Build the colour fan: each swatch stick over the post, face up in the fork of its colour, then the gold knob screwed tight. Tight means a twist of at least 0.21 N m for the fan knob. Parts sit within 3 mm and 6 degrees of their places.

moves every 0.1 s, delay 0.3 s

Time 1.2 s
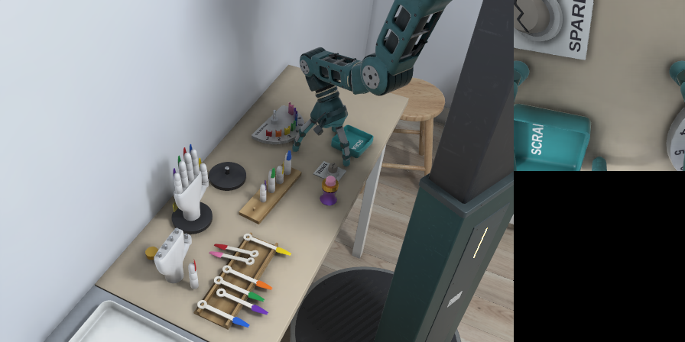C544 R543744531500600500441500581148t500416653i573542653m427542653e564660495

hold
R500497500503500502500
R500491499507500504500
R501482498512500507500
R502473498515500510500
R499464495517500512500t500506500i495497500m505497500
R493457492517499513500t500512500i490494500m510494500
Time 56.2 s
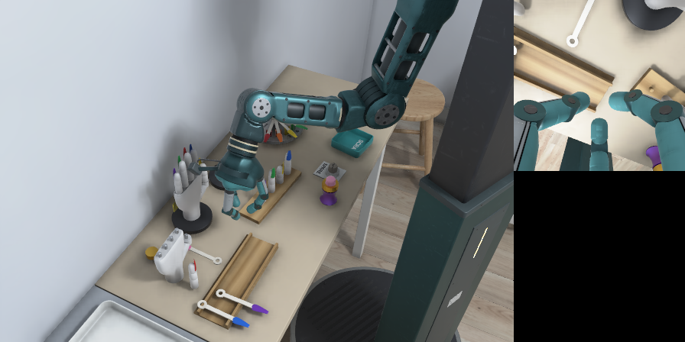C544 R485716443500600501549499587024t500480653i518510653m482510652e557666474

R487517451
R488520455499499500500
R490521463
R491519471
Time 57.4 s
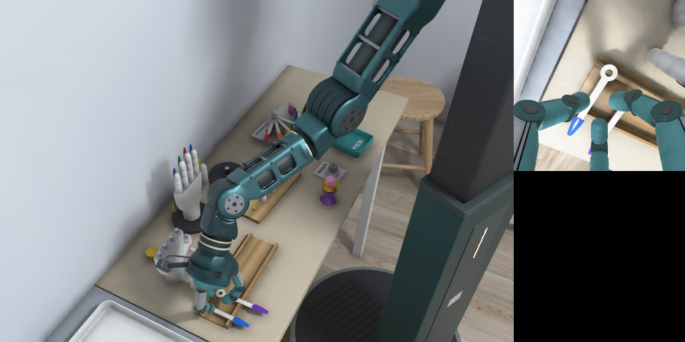C544 R473735401500600501546499589024t500480653i518510653m482510652e531650449

R501504501498500501500
R501508501497500501500
R502510502496500502500
R501509501496500502500
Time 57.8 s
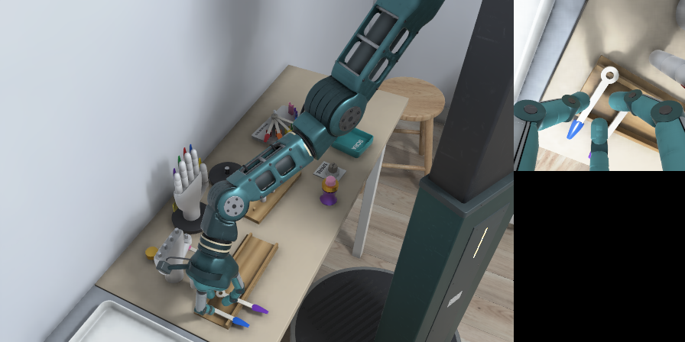C544 R473736401500600500546500589024t500480653i518510653m482510652e531649449

R501510501496500502500
R500508500496500502500
R500506500
R500504500498501501500
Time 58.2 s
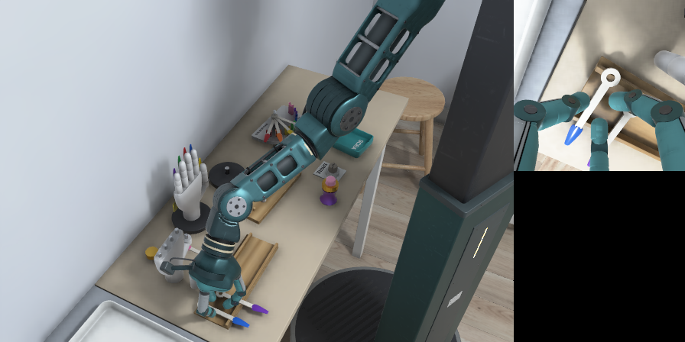C544 R474740401498600495546505589024t500480653i518510653m482510652e532651451

hold
hold
hold
R500500500t500504500i497499500m502499500
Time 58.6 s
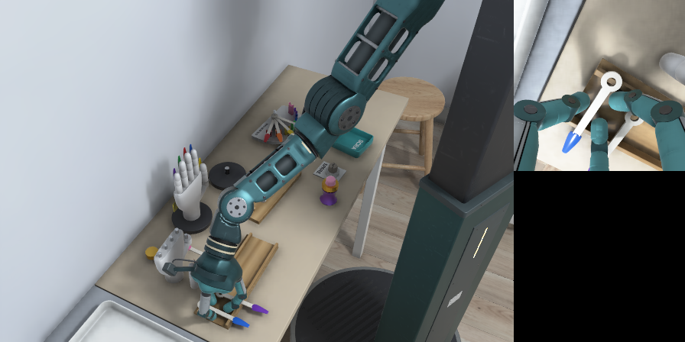C544 R474742401496600491546510588024t500480653i518510653m482510652e531650451

Rt500506500i496497500m504497500
Rt500506500
Rt500506500i495497500m505497500
Rt500501500i498499500m505497500
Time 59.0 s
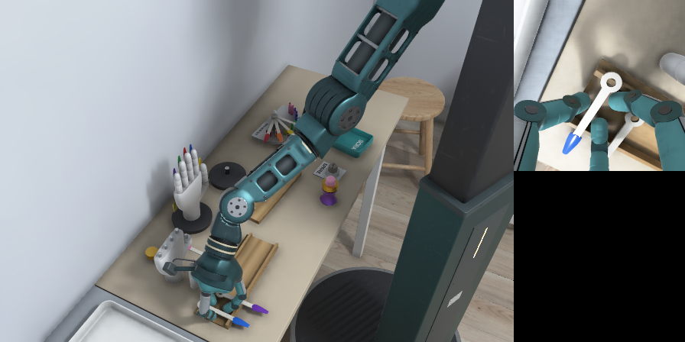C544 R474743401495599491546510588021t500482653i517510653m483510653e531650451

Rt500500499i500500499m505497499
Ri500500499m506496499
Rt500505498i496498498m503498498
Rm501499499
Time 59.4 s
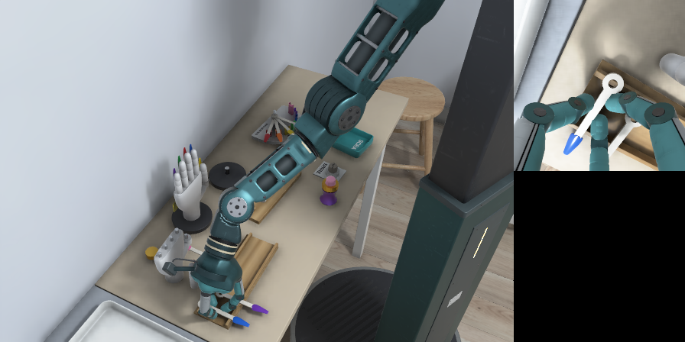C544 R474742401495599491546510588014t500484654i514508653m487508653e531650451

R500498500
R500495500i498498499
R500491500
R501489500
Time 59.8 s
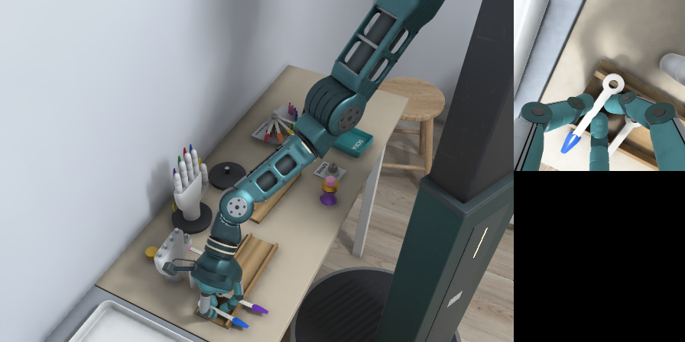C544 R474743401495599491546510588012t500485653i513507652m489507653e531650451

R501489500
R500489500
R500493500
hold
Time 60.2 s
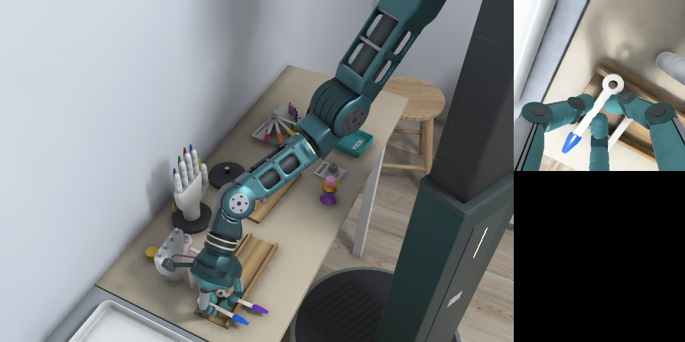C544 R474739401495599491546510588012t500485653i512507652m488507653e534653453

hold
R500500500
R500499501
R502496506500499500500
R504492513i499498500m502498499
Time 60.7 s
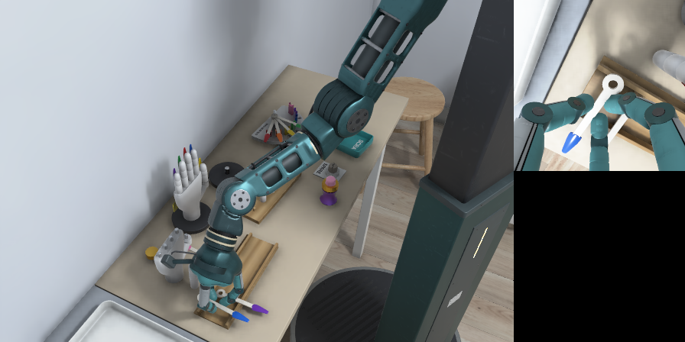C544 R474737401495599491546510588012t500485653i512507652m488507653e536654454

R506487521501499500500
R507482528501498500500
R509478536501497500500
R511476543
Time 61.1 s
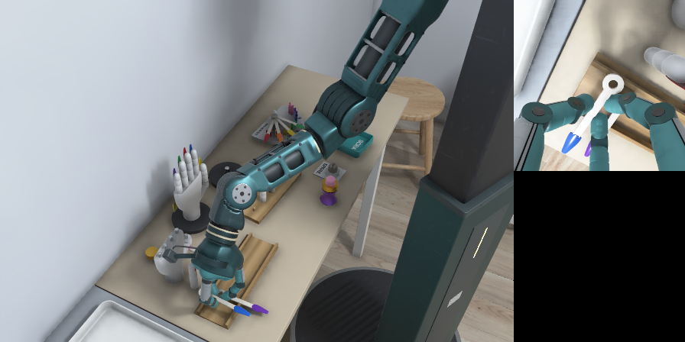C544 R475734404495599491545510589012t500485653i513507653m488507653e538656456

R512476547501498499500
R513476549501497499500
R513477550501496499500
R513479552502496500500
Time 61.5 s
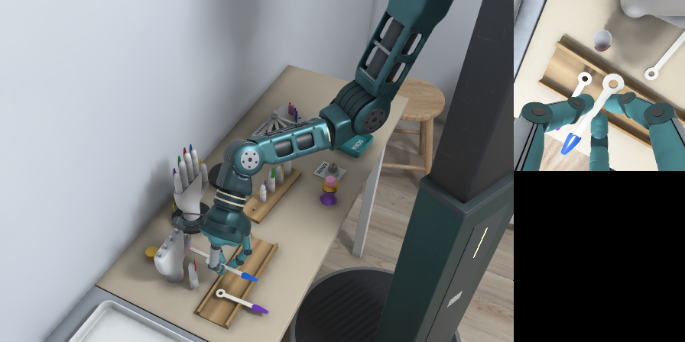C544 R479725420495600492543509590012t500485653i513507653m489507653e547662466

R513481553501497501500
R514483553501497501500t500505498i498498499m501498499
R514486554501497502500
R514488554501496503500
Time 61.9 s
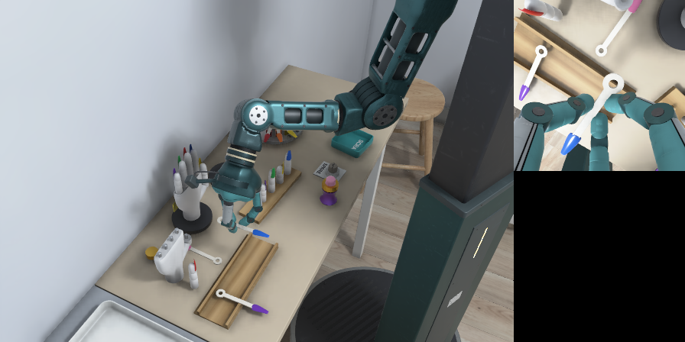C544 R484716440496600493538508592012t500485653i513507653m489507653e556666474

R514490555502496504500
R514492555503497504500
R514495555503497504500
R514497554503497505500
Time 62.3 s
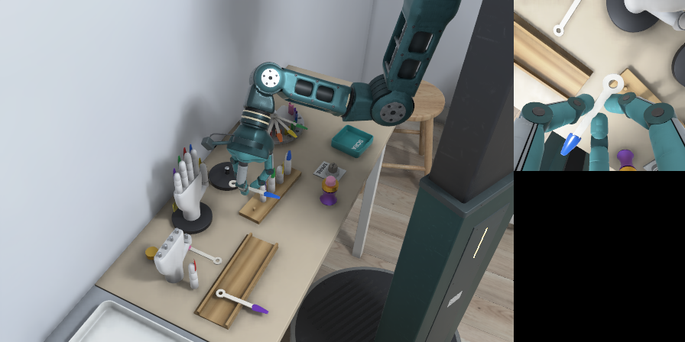C544 R490710462492599493533509594012t500485653i513507653m488507653e564667479

R514499553504497505500
R514500552506497505500
R513501553507497505500
R513502555508497505500
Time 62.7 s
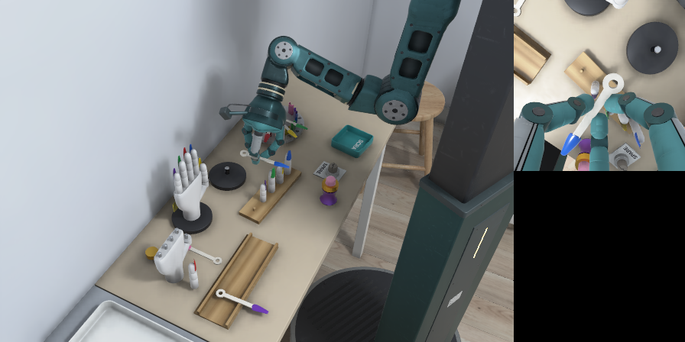C544 R496708484485599496529508595012t500485653i513507653m488507653e569668480

R514504556509497505500
R514506556511497505500
R514507555512498504500
R514509555512498503500
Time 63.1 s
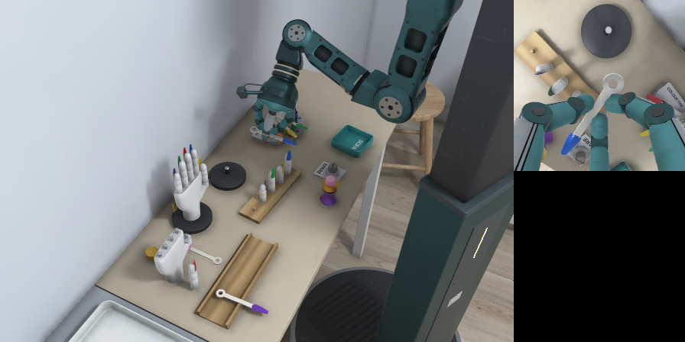C544 R502708506478597504524502597012t500485653i513507653m488507653e570668482

R514512554511498500500
R513515553509499498500
R511519550505499495500
R510522545501499492500
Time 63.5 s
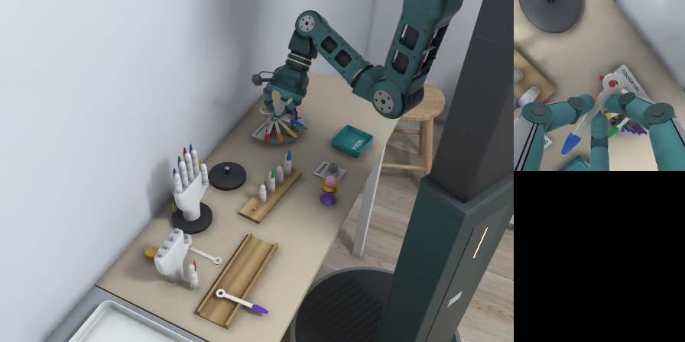C544 R508712528472594518521488597012t500485653i513507653m488507653e569667485

R509520537497498490500
R507518530495499490500
R504515522493499491500
R503514516493500492500
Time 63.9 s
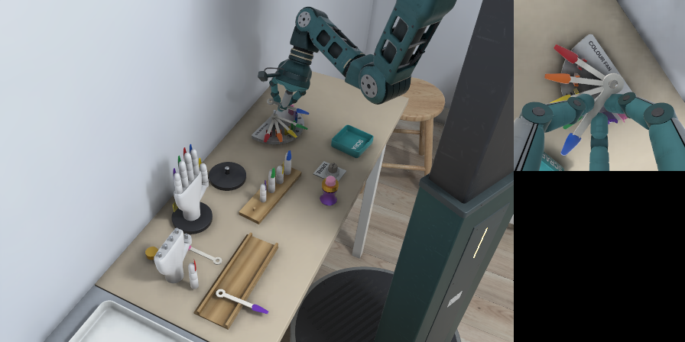C544 R513720548479595522518482597012t500485653i513507653m488507653e564665495

R502514511492499492500
R501515509491500492500
R500514506491500493500
R500512503493500494500
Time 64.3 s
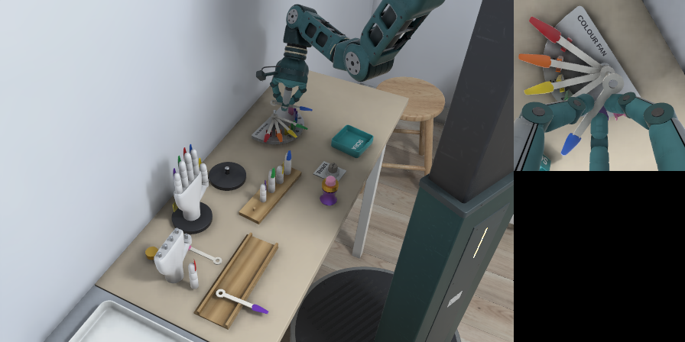C544 R515726556490599512515490598012t500485653i513507653m488507653e557660509

R501507500
R500503499499500499500
hold
hold
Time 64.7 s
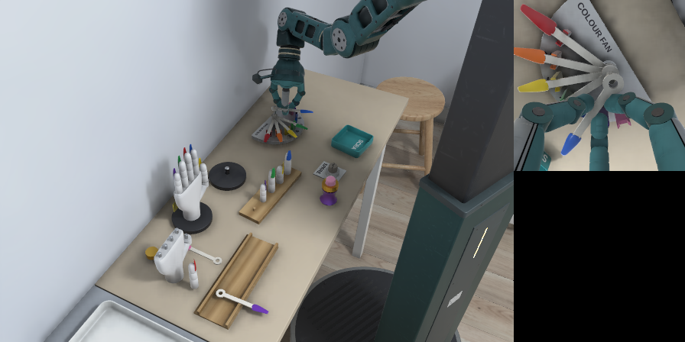C544 R515732558500600501514499599012t500485653i513507653m488507653e550652521

hold
R500500501
R500501501
R500502500
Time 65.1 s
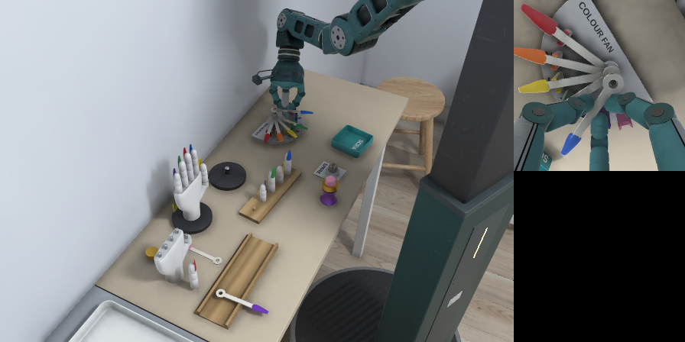C544 R515732558500600501514499599012t500485653i513507653m488507653e549652522

R500504500
R500505500
R500505500
R501504500
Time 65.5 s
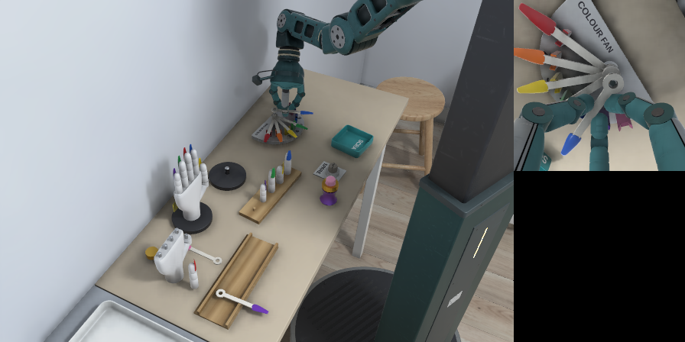C544 R515733558500600500514500599012t500485653i513507653m488507653e549651522

hold
R500501500
hold
hold
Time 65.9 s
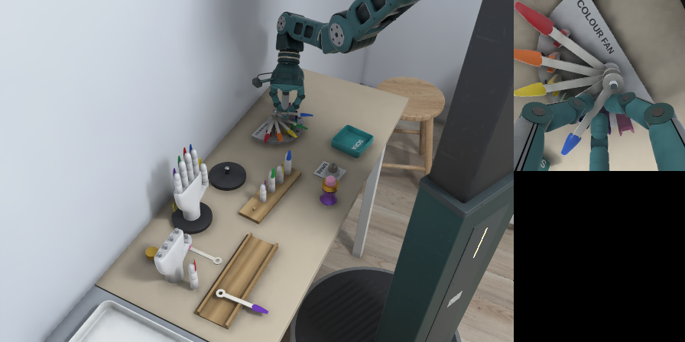C544 R516734558500600500514500599012t500485653i513507653m488507653e549651523

Rt500503499i498498499m501499499
Rt500501500i499499500m500499500
Rt500499500i501500500m499500500
Rt500499500i501501500m499501500
Rt500498500i502501500m498501500
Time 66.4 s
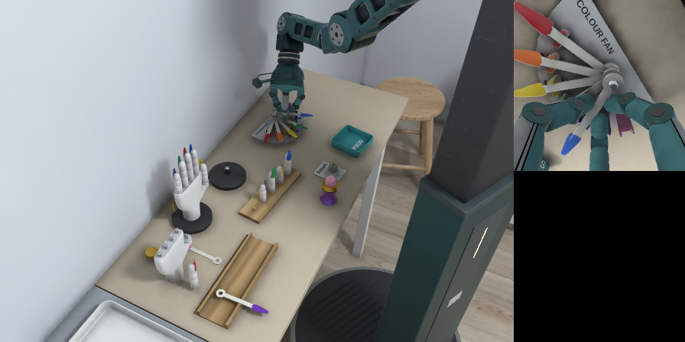C544 R515735558500600501514499599012t500485653i513507653m488507653e549650523

Rt500498499i503502500m497502500
Rt500496499i504502500m495503500
Rt500498499m496502500
hold
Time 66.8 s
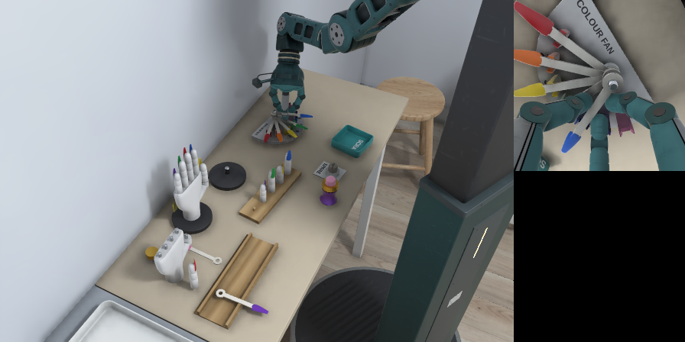C544 R516735558500600501514499599016t500482654i514508653m487508653e549650523

hold
hold
hold
R500492500502499502500
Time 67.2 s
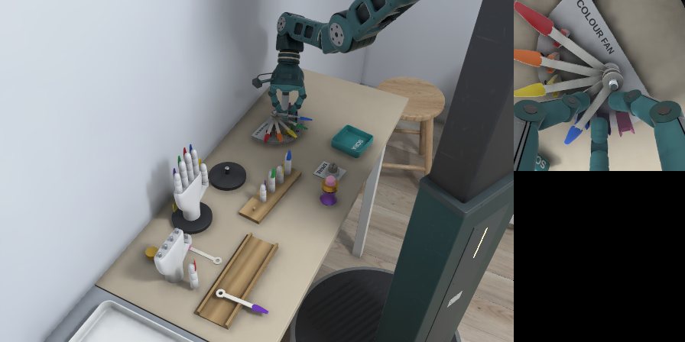C544 R516735558500600501514499599023t500480653i517510653m483510653e549650523

R500484499505499505500
R500479494509500507500
R499477488512501509500
R497475478512502510500t500498500i501501500m498501500
R494475465509503511500
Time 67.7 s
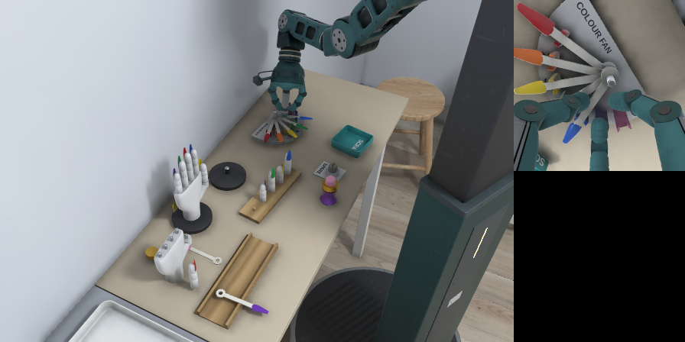C544 R515732558497600504513497599024t500480653i517510653m483510653e551654519

R490478453505503510500t500498500i502501500
R487484446499503507500
R486489444495504503500t500499500m499501500
R486492444492504500500
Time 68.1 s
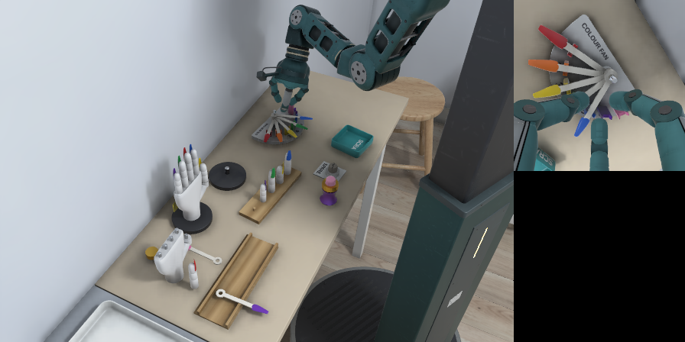C544 R514722550484597519517484597026t500479653i518510653m482511653e561664501

R486494444491504498500
R485495444491504497500
R485497443492504497500t500499500i501501500
R486498442492504496500
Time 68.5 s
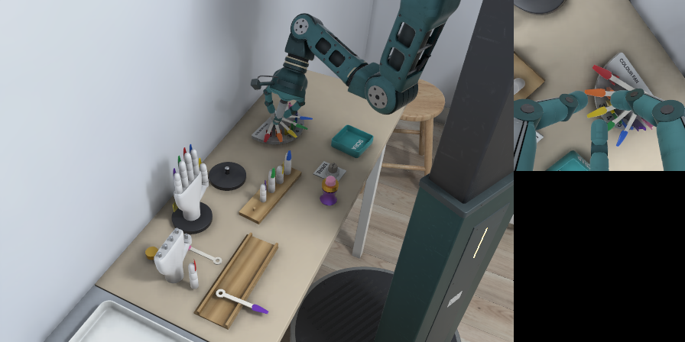C544 R508716528480597516523489597029t500477653i519511653m480511653e567667487

R486498444493504495500
R486499445494504495500
R486500446495504495500
R486501446497505495500
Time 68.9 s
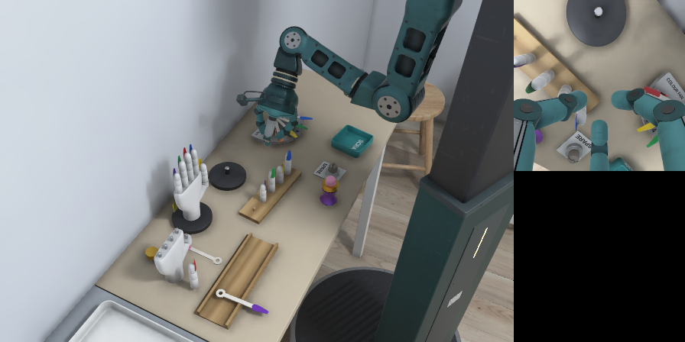C544 R502715504486599506529498596030t500477653i520512653m480512653e570668482

R485501445498505496500
R485501444498505497500
R485502443498504498500
R485503443499504499500
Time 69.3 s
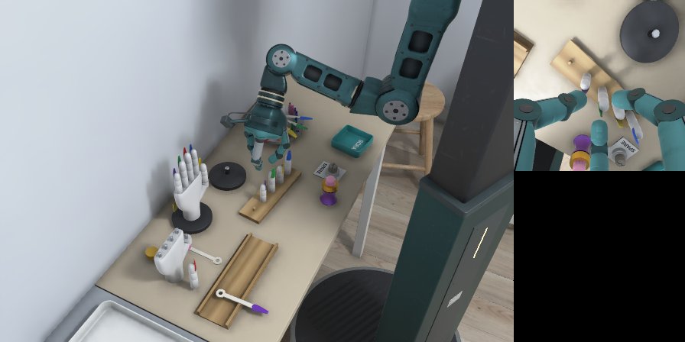C544 R497714482494600501534501594030t500476653i521512653m480512653e569668480

R485504443499505499500
R485505443499505499500
R485507443499505500500
R485510444500504500500
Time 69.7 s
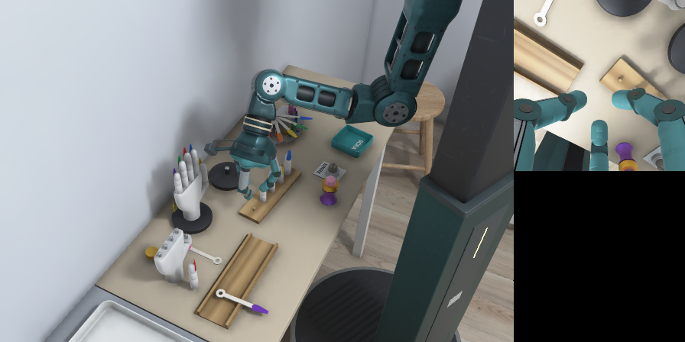C544 R491715459498600500540501592030t500476653i521512653m480512653e565667478

R486514446500504500500
R487518449500504500500
R488521455500504500500
R490521464500503500500
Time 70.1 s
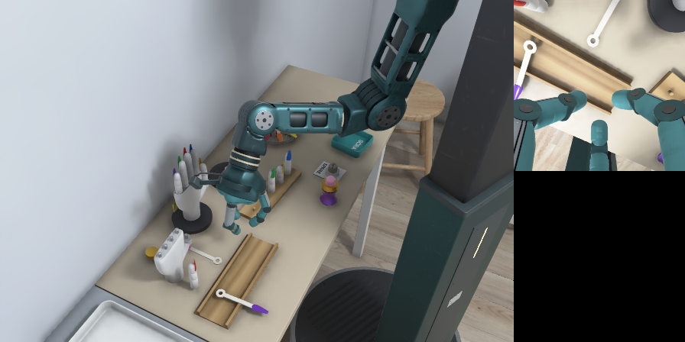C544 R486718435499600500546500589030t500476653i521512653m480512653e557665472

R492521473500502500500
R495521481499502501500
R496520488
R498518494
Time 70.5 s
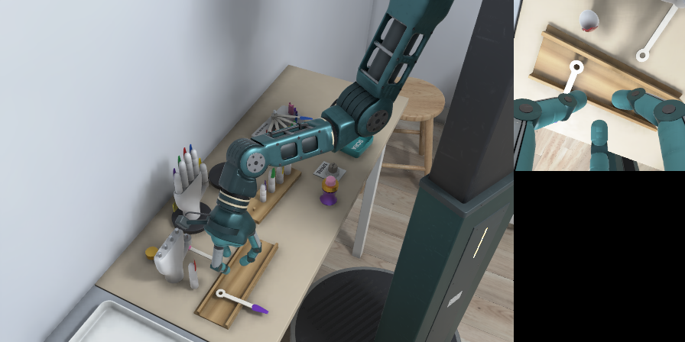C544 R481726417501600501551499586030t500476653i521512653m480512653e547662463

R498513498
R500507500500500500500
hold
hold
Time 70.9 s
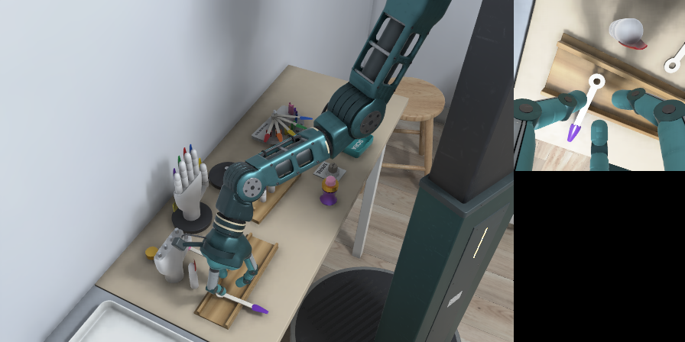C544 R479734411500600500552500585030t500476653i521512653m480512653e543659459

R500505500500498500500
R500510499500497500500
R500512499
R500512499500499500500
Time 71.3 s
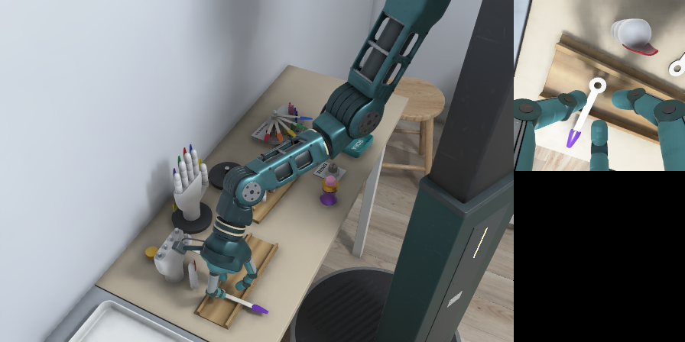C544 R479736410500600500552500585030t500476653i521512653m480512653e542659459

R500510500
R500507500
hold
hold
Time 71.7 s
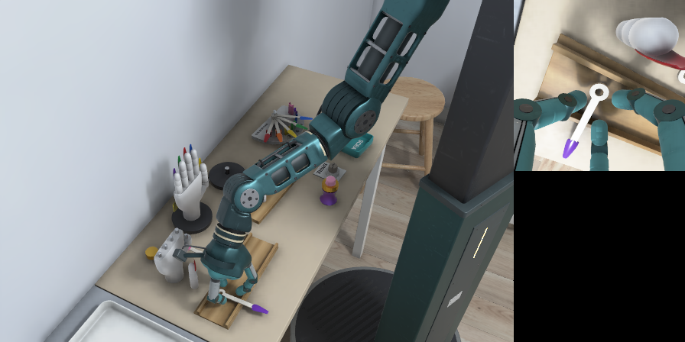C544 R479741410500600500550500587030t500476653i521512653m480512653e540657457

hold
Rt500506500i494497500m505497500
hold
Rt500506500i494497500m505497500
Rt500506499i494496499m505497499
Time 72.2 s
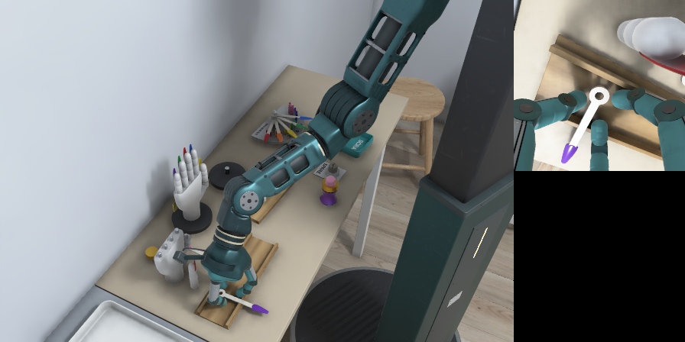C544 R479742410500600500550500587030t500476653i520512653m480511653e539657457

Rt500501500i498499499m505497500
Rm505497499
Rm505497499
Rm506497499
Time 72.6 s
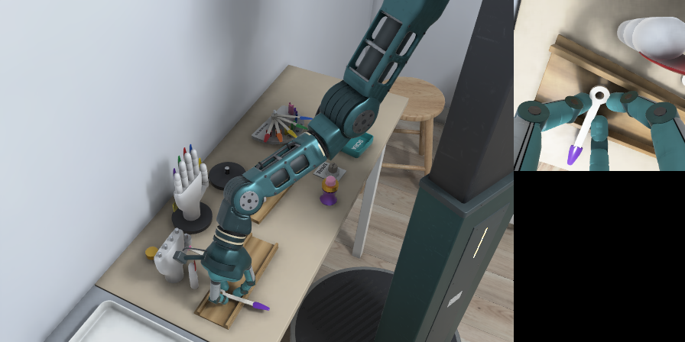C544 R479742410500600500550500587017t500483653i514508653m486508653e539657457

Rt500501499
Rm505497500
Rm505497499
Rt500504499i498499499m503498498
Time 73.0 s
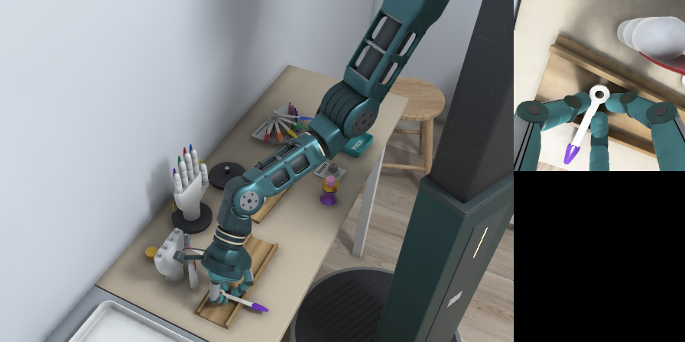C544 R479742410500600500550500587014t500481653i514508653m490506653e539657457

R500499500
R500497500
R500494500
R500491501
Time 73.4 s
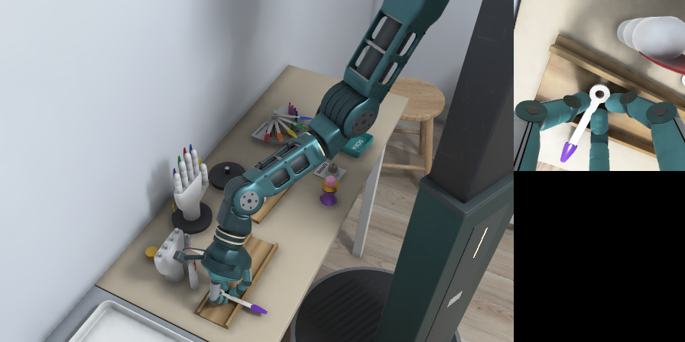C544 R479742410500600500550500587012t500481653i514508652m493504653e539657457

R500488501
R500488500
R500490500
hold
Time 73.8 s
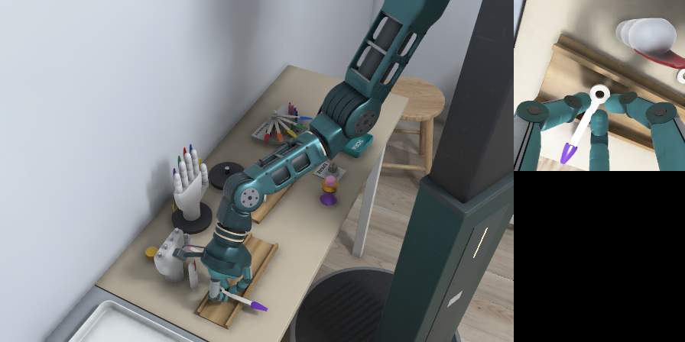C544 R479739410500600500550500587012t500481653i513508652m492504652e540658457

hold
hold
R501496506500499500500
R503491513500498500500
